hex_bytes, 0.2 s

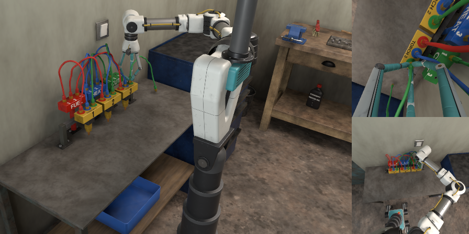R -163 754 1534, 0 100 1, -85 -1 53, 7, tips 0 -8 197, 10 6 197, -8 7 199. Base. Camera 929, 4 53 85, 100 -8 0

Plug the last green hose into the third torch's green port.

8027FE85C800800800BC98008008008008008008048017F0800800800
